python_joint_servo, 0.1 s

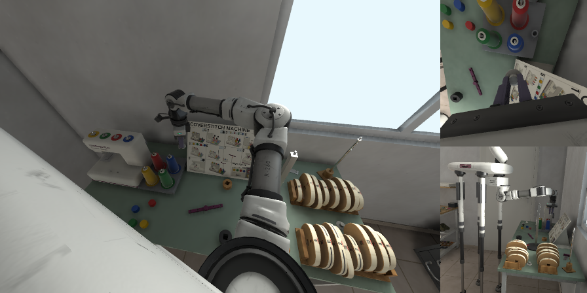R joints -6 102 -97 87 -73 79 -40, 596 446 982, -8 7 -99, 75 66 -1, 16. Torso joints 687. Base. Head 29 46. Camera 241 39 1480, 61 33 -72, 48 -88 0
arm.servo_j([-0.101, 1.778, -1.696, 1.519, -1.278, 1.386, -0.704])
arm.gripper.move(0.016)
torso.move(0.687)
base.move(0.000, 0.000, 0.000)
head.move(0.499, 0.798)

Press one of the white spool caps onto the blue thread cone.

arm.servo_j([-0.216, 1.736, -1.732, 1.446, -1.313, 1.352, -0.665])
arm.gripper.move(0.000)
